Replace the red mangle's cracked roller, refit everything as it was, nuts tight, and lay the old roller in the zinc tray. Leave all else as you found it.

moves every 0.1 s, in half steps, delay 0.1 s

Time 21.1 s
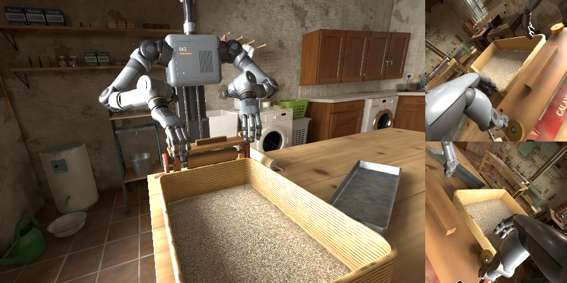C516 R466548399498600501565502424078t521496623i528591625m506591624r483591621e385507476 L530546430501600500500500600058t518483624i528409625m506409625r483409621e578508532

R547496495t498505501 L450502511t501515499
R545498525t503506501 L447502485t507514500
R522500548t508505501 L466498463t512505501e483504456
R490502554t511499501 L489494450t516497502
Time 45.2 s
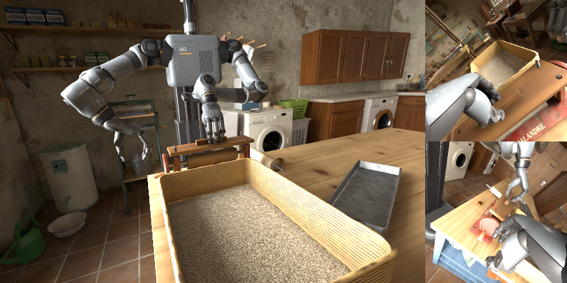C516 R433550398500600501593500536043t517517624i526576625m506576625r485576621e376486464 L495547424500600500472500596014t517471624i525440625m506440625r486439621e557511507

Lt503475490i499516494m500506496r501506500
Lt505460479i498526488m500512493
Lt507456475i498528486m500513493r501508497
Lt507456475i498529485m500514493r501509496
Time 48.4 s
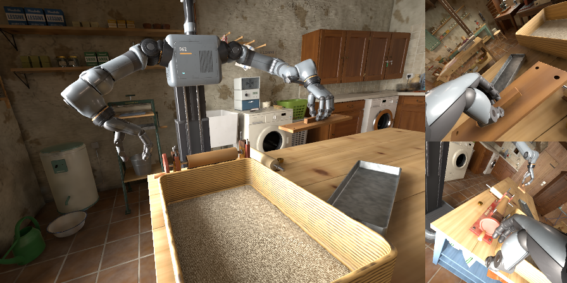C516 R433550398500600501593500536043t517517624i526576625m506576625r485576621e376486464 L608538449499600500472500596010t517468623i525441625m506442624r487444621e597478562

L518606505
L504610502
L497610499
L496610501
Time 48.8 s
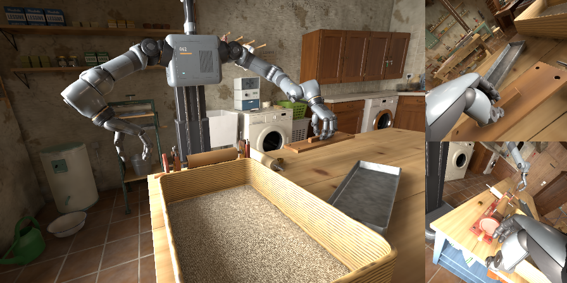C516 R433550398500600501593500536043t517517624i526576625m506576625r485576621e376486464 L612561450499600500472499596010t517468623i525441625m506442624r487444621e593488560

L496596501
L496568501t503469487m500507497r500506497
L496542498
L497528499
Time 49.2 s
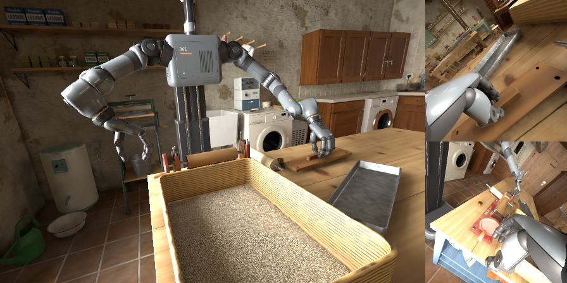C516 R433550398500600501593500536043t517517624i526576625m506576625r485576621e376486464 L612579450499600500472500596010t517468623i525442625m506442624r487444621e587498556

L497518499
L498510501t503469487i498520491
L498506501
hold
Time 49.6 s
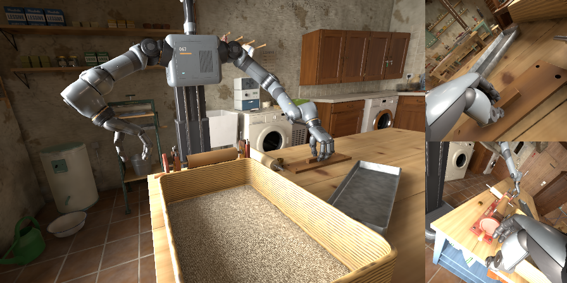C516 R433550398500600501593500536043t517517624i526576625m506576625r485576621e376486464 L611582450499600500472500596010t517469623i524442625m506442624r487444621e586500554

hold
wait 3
R535476517499500503500t500506500i500495500m500495500r500495500 L501506502t502483495i499510496m500503499r500503499
R571452535497500507500 L501504502t500501500i500501500m500501500r500501500
R586440544497500509500t500502500i500498500m500499500r500495500 L503504501i500499500m500499500r500499500
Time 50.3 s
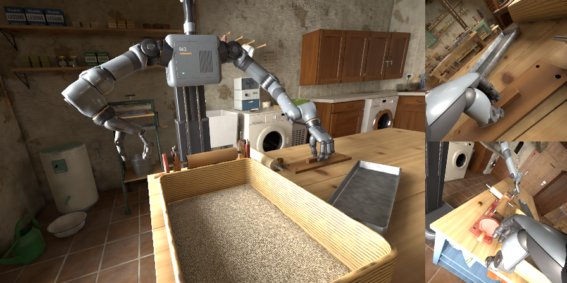C516 R435548399500600501593500536041t517518624i526575625m506575625r485576621e376486464 L611582449500600500472500596010t517469623i524442625m506442624r487444621e586500554

R587444546498500508500t500508498i500496499m500498499 L503502501t500501500i500498500m500498500r500498500
R587462546497500507500t500501500i500499500m500499500 L502500499t500501500i500498500m500497500r500497500
R583488543497500507500t500509498i500495499m500496499 L501494497t500502500i500497500m500497500r500497500
R557530529498500504500t502518495i499489498m500494499 L499476498t500507500i501491500m500491500r499489500
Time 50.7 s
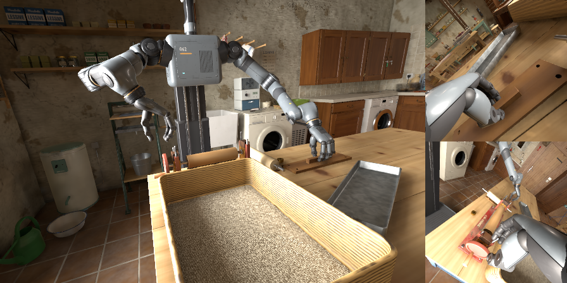C516 R454537408493600498593507536029t517525623i526570624m506571624r485571621e376484462 L612582450499600500472500596015t517472624i525440625m506440624r486442621e586500554

R529562515499500503500t500498500i500501500m500500501 L493456497500504500500t500508500i501489500m500489500r499489500
R510558508t499492502m500502501 L464444493500520500500t500505500r499489500
R504532502 L430440488500536500500t500501500
L409444485500546500500i500499500
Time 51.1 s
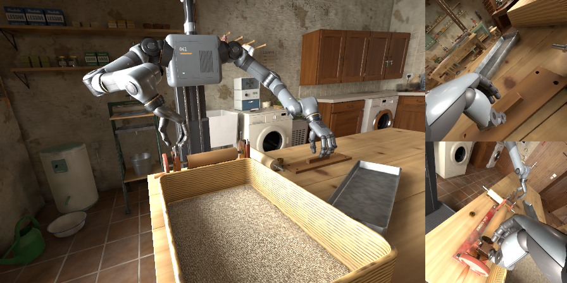C516 R462546413490599498593510536024t517529622i525568624m506569625r485571621e381489461 L609575449499600500477500597033t517479624i526429625m506430624r485431621e589496556

R498502501 L401452484498552501500
L398458483499554503500
L395460483501554502500
L397458481500554500500
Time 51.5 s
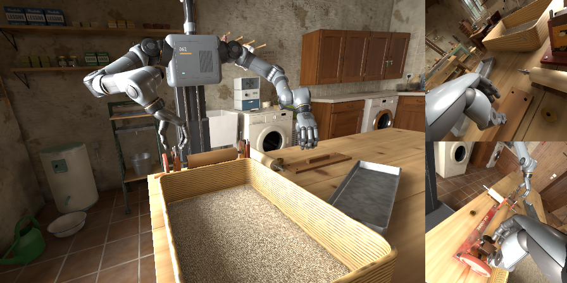C516 R462548413490599498593510536031t516523624i526570624m506571625r485571621e381490462 L589564446500600500513501599033t517478624i526428625m506428625r485428621e594488555

R500500500 L397458481498554501500
L398458483499554503500
L397458481499554503500
L397458481499554503500
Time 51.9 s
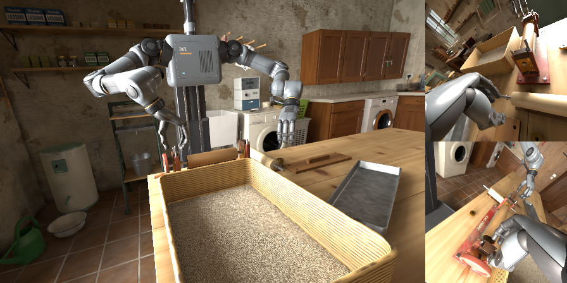C516 R462548413490599498593510536031t516523624i526570624m506571625r485571621e381490462 L567555442500600499550501586033t517478624i526428625m506428625r485428621e596484547

L397458481498554501500
L398458483500552500500
L400464482501552502500
L405490483499550503500
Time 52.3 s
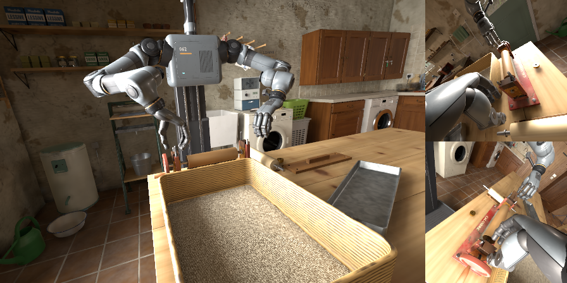C516 R462548413490599498593510536031t516523624i526570624m506571625r485571621e381490462 L545547438499600499580501560033t517478624i526428625m506428625r485428621e595485535

L416516486499542503500
L451520491500524500500
L484512498500508500500
hold
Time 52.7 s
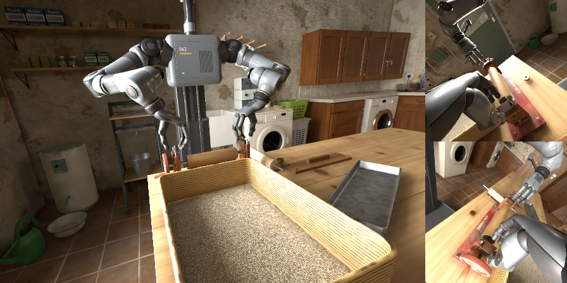C516 R462548413490599498593510536031t516523624i526570624m506571625r485571621e381490462 L528547436498600500594502534033t517478624i526428625m506428625r485428621e589489522

L502502503
hold
hold
hold
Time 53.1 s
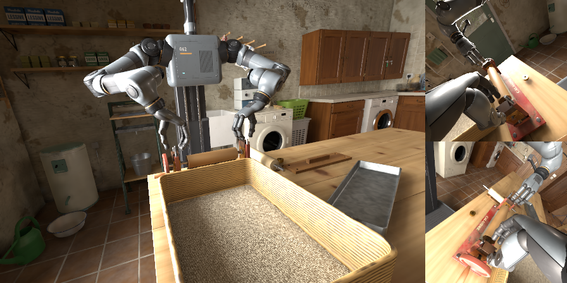C516 R462548413490599498593510536031t516523624i526570624m506571625r485571621e381490462 L528548436498600500594502534033t517478624i526428625m506428625r485428621e589489522

hold
R501510502496498498500 L500510500e501498497
R501522502495498496500 L500522500499500498500
R501532502498500497500 L499530498
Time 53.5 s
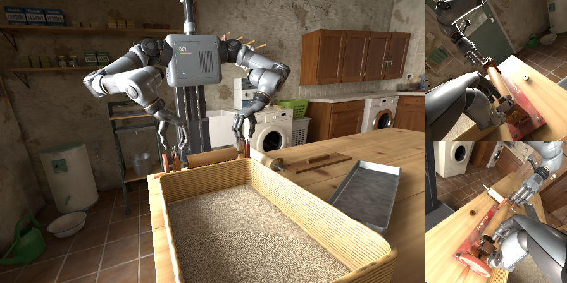C516 R462549413491600496593510536031t516523624i526570624m506571625r485571621e381490462 L528549436498600500594502534033t517478624i526428625m506428625r485428621e589489522

R502534499 L497532499
R500524500 L500522500
L500508500
hold
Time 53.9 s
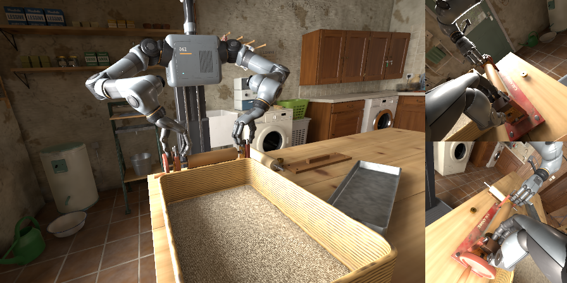C516 R463555413492600496593509536030t517524623i526570624m506571625r485571621e382493463 L528555436499600500594501534033t517478624i526428625m506428625r485428621e588491521

Rt500498500
hold
Rt501497500
Rt500504501i500496501m500495500r500495500 Lt500494500i499506500m500505500r500506500
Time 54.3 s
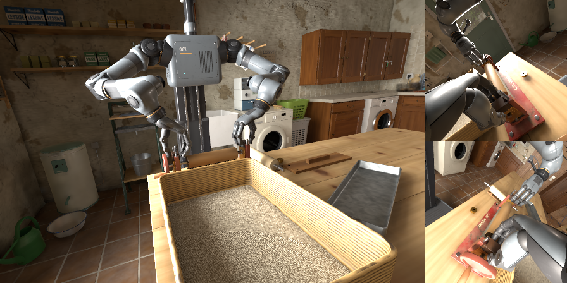C516 R462555413492600496593509536030t517525623i526570624m506571625r485571621e382493463 L528555436499600499594501534033t517478624i526428625m506428625r485428621e588491521

Ri499491501 Lm500510500r501510500
Rt500504500i500496500m500495500r500495500 Li499506500m500505500r500505500
Rt500505500i499494500m500494500r500495500 Lt500496500i499506500m500505500r500505500
Rt501509498i500495498m500498499r501494500 Lt500497499i500503499m500501499r500505500
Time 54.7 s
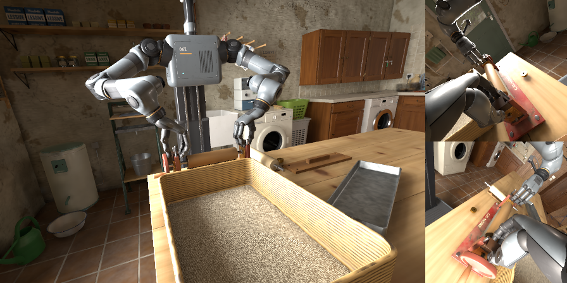C516 R462555413492600496593509536022t517527624i525566625m506566625r486565621e381493463 L528555435499600499594501534022t517473624i525434625m506435625r486435621e588491521

Rt501516495i499490497m500497498 Lt501489497i500506498m500504499
Rt502522492i499487495m500495497 Lt502481494i499509497m500505498
Lt502480494i499510497m500506498
Ri499486496m500493498r500499500 Lt502480494i499512496m500508497r500502500
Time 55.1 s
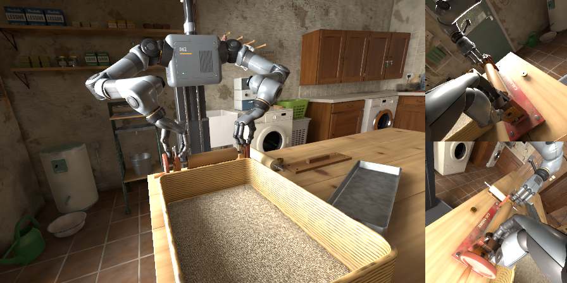C516 R462555413492600496593509536019t516530623i525565625m506566625r486560621e381493463 L528555435499600499594501534019t517471623i525436625m506435625r486440621e588491521

Rt503519494
R501492502r500499500 L501492502
R501480502 L501480502
R501464502 L501466502
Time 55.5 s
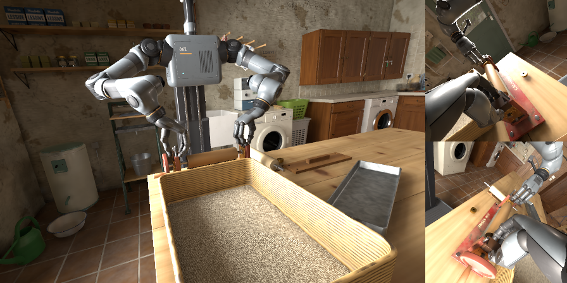C516 R462554413492600496593509536019t516530623i525565625m506566625r486559621e381493463 L528554436499600499594501534019t516471623i525436624m506435625r486442621e588491521

R501450502 L501452502
R501440502 L501442502
R501440502 L500440500
R496456519 L495450522
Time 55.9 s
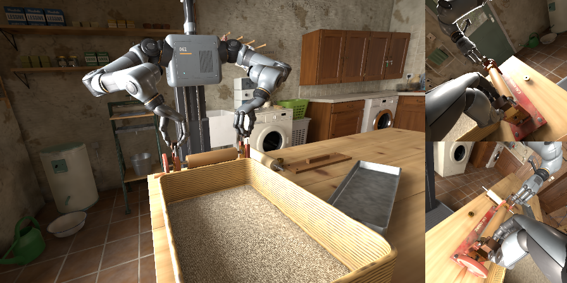C516 R463543413492600495593509536019t516530623i525565625m506566625r486559621e380489462 L528543436499600499594501534019t516471623i525436624m506435625r486442621e590487522

R484488551e463478524 L495466558
R474516577e450482545 L492486589
R472532588 L489500603
R473544582 L488520599
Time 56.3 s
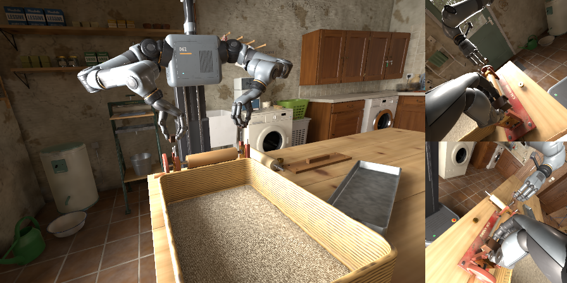C516 R459542425492600495593509536019t516530623i525565625m506566625r486559621e373485467 L527537449499600499594501534019t516471623i525436624m506435625r486442621e595483530

R476554573 L491546585
R482568557 L493570562
R486580540 L495588537
R490590525 L498596516
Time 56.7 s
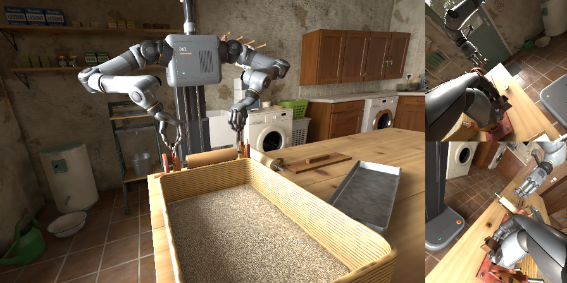C516 R454554439492600495593509536019t516530623i525565625m506566625r486559621e366485477 L525548465499600499594501534019t516471623i525436624m506435625r486442621e597482544

R496594512500498500500 L499600506
R498594504 L501602502t504481494
R500594500 L500602500
R500578500m500492497 L500586500
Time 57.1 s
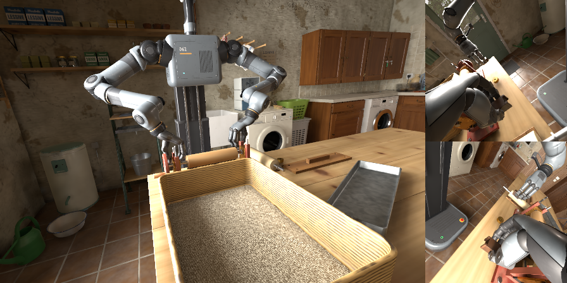C516 R453575442492600496593509536019t516530623i525565625m506566625r486559621e369493481 L525570467499600500594501534019t517471623i525436624m506435625r486442621e592491545

R500550500 L500560500
R501526502 L500538500
R500512500 L500528500
R500504500 L499520503
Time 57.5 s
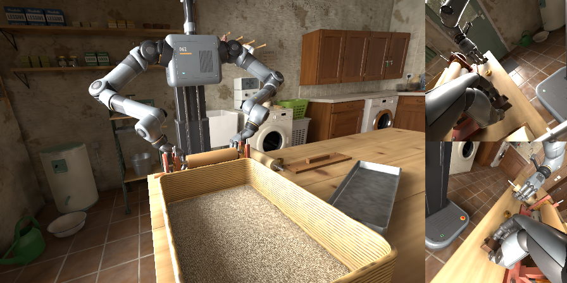C516 R454585442492600495593509536019t516530623i525565625m506566625r486559621e372498482 L525582466499600499594501534019t517471623i525436624m506436625r486442621e588498544

L501512502
hold
hold
L499500498
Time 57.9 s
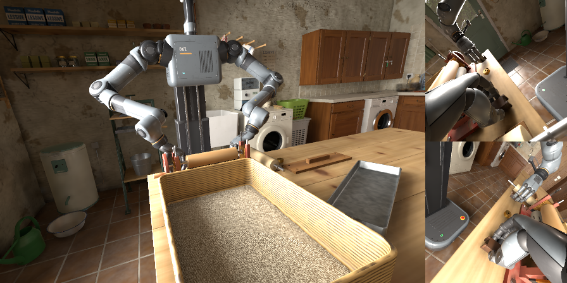C516 R454585442492600495593509536019t516530623i525565625m506566625r486559621e372498482 L525585467499600499594501534019t517471623i525436624m506436625r486442621e587499544

hold
hold
hold
Rt502510498i499493498m500496499 Lt501490498i500506499m500504499
R500500500t500501500i500499500m500499500 L500498500t501500500i500501500m500501500
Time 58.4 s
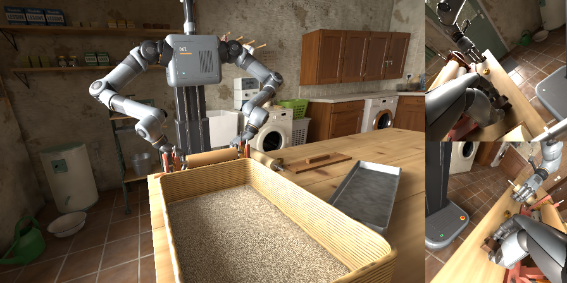C516 R454585442492600495593509536019t516530623i525565625m506566625r486559621e372498482 L525585467499600499594501534019t517471623i525436624m506436625r486442621e587499543

R500498500t500499500i500501500m500501500r500501500 Lt500501500i500499500m500499500r500499500
R500494500t500499500i500502500m500502500r500502500 L501492502t500501500i500498500m500498500r500498500
R500476500t500499500i500502500m500503500r500503500 L501464502t500501500i500498500m500497500r500497500
R501452502t500498500i500503500m500503500r500504500 L501434502t500502500i500497500m500497500r500496500
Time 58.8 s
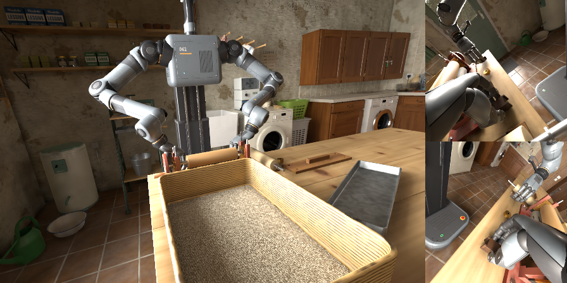C516 R454584442492600495593509536023t516527624i525567625m506567625r486560621e372498482 L525583467499600499594501534023t517473624i525434625m506434625r486441621e588499544

R499424503t500495500i501505500m500505500r499510500 L500410500t500505500i500495500m500495500r499491500
R498404501m500503500r499510500 L500398500r499489500e531450504
R496396498t501496500 L501394497
R491400489502500499500 L502394492t499501500
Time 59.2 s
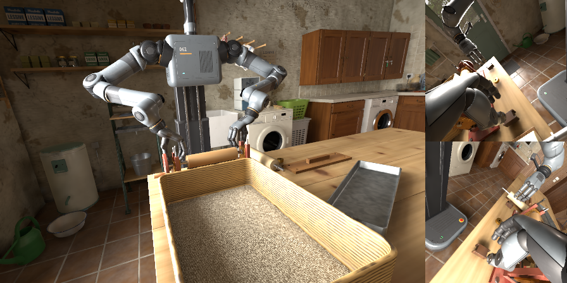C516 R453567442492600495593509536032t516523624i526572625m506572625r485570621e368491481 L525563467499600499594501534032t517477624i526429625m506429625r485431621e593491545

R475414469 L504400476
R460430450502500496500 L505408456499500503500
R445456431504500495500 L506426429
R436480420504502495500 L508446411499500503500
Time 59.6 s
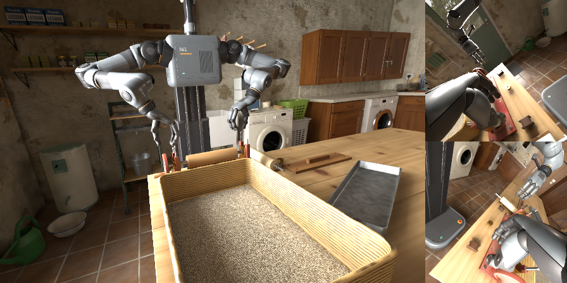C516 R447549434494600495593507537034t517522624i526572625m506572625r485572621e363480479 L526543460498600498594502534033t517478624i526428625m506429625r485428621e597482543

R433494417504502495500 L509468401501500504500
R433498417503500493500 L509494401499500506500
R435504419503498493500 L507538424
R437512422502500496500 L505572453
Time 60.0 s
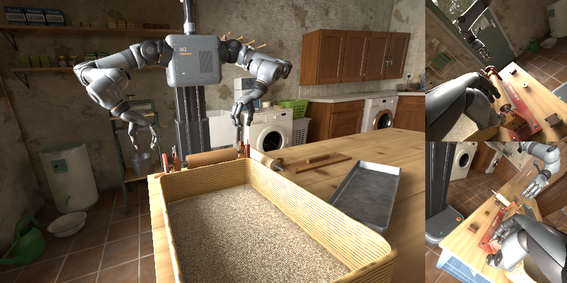C516 R433548417499600498593501536034t517522624i526572625m506572625r485572621e363478477 L528538440495600498594506534033t516478624i526428625m506429625r485428621e594484528

R451534439502500496500 L503574479498498501500
R466552460 L501556494
R480546477 L501532502
R489524490 L501516502
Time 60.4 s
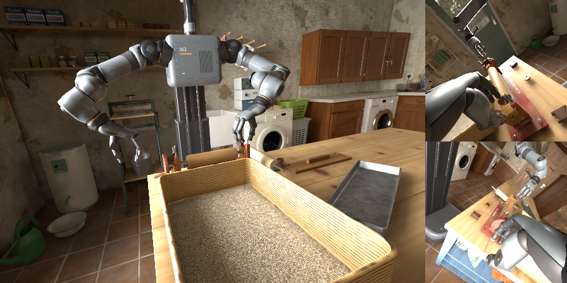C516 R424556405502600500593498537034t517522624i526572625m506572625r485572621e369484472 L528552435494600498594506534033t516478624i526428625m506429625r485428621e589491523

R496508498
hold
hold
hold
hold
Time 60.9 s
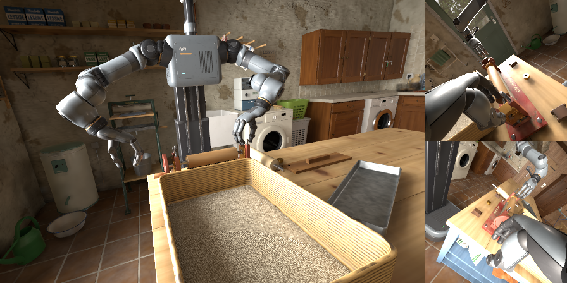C516 R423558404502600499593499537034t517522624i526572625m506572625r485572621e370486471 L528553435494600498594506535033t516478624i526428625m506429625r485428621e588491523

L499510503
L501522504500502500500
L499532503
L500532500
L500522500
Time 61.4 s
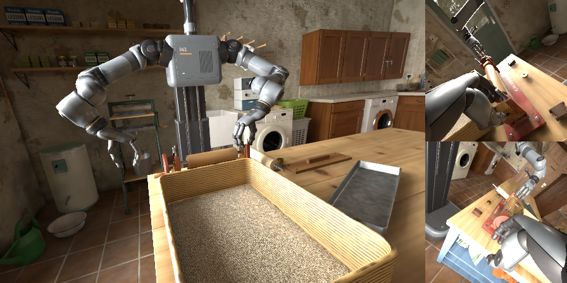C516 R423558404502600499593499537034t517522624i526572625m506572625r485572621e370486471 L528557436494600498594506534033t516478624i526428625m506429625r485428621e588493523

hold
hold
hold
hold
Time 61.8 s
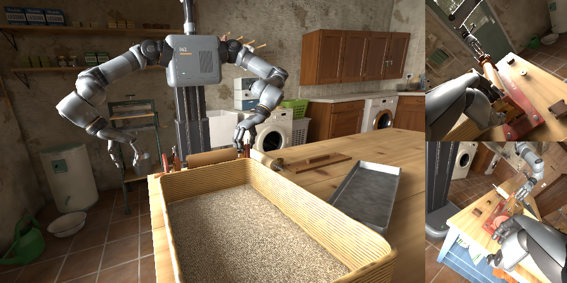C516 R423558404502600499593499536034t517522624i526572625m506572625r485572621e370486471 L528560436494600498594506534033t516478624i526428625m506429625r485428621e587494523

Lt500496500i500504500m500503500r500503500
Lt500494500i499506500m500506500r500505500
hold
Lt500495500i499506500m500506500r500505500
Lt500496500i500505500m500505500r500505500
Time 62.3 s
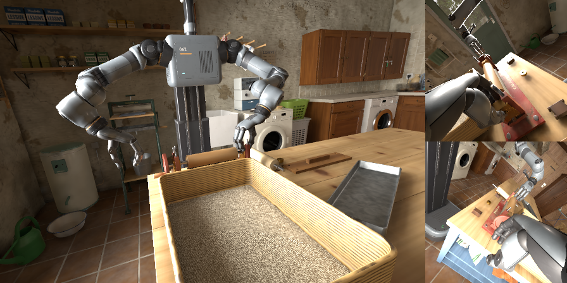C516 R423558404502600499593499536034t517522624i526572625m506572625r485572621e370486471 L528560436494600498594506534024t517473624i525433625m506433625r486432621e587494523

Lt501497499i500503499m500502499r501507500
Lt501488496i500506497m500503498
Lt502480493i499510496m500504497
Lt502480494i499511497m500505498
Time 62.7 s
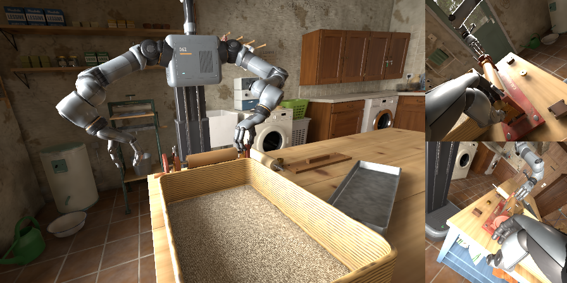C516 R423558404502600499593499536034t517522624i526572625m506572625r485572621e370486471 L528560436494600498594506534020t517472624i525436625m506435625r486439621e587494523

Li499512497m500507498r500504499
L500498500
L501486502
L501470502t503481494
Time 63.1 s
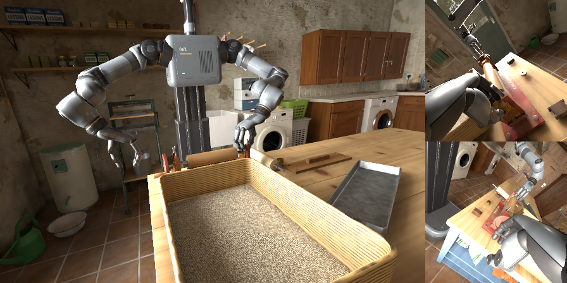C516 R423558404502600499593499536034t517522624i526572625m506572625r485572621e370486471 L528560436494600498594506534019t516471623i525436625m506435625r486440621e587494523

L503446501e516472499
L503426501
L500416500
L496420505502500499500
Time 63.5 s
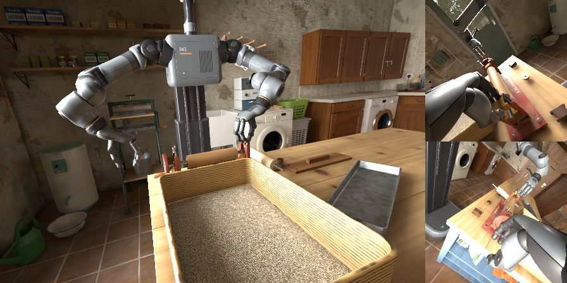C516 R423558404502600499593499536034t517522624i526572625m506572625r485572621e370485471 L528549436494600497594506534019t516471623i525436625m506435625r487443620e590489523

L478442531
L455470563
L443498581
L442518583
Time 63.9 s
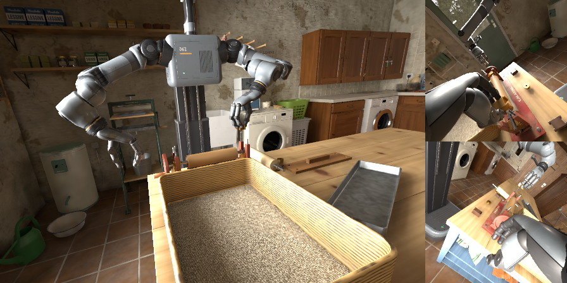C516 R423558404502600499593499536034t517522624i526572625m506572625r485572621e370485471 L524537442495600498594505534019t516471623i525436625m506435625r487443620e593485527

L447544576
L455564563
L469584540499502503500
L483598521
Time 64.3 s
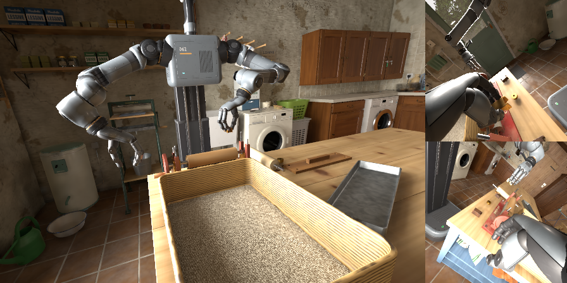C516 R423558404502600499593499537034t517522624i526572625m506572625r485572621e370485471 L513546459495600498594505534019t516471623i525436625m506435625r487443620e593489535

L494606509
L499606503
L501606502
L501600502
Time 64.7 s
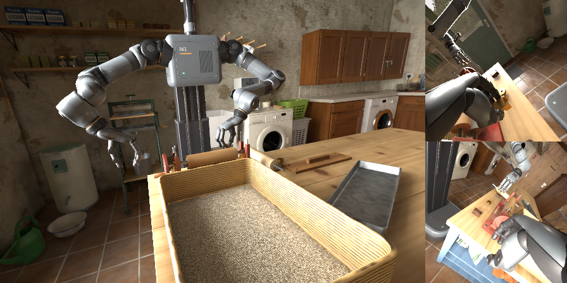C516 R423558404502600499593499536034t517522624i526572625m506572625r485572621e370485471 L510568461494600498594506533019t516471623i525436625m506435625r487443620e588498537

L500572500
L500540500
L500516500
L501506502
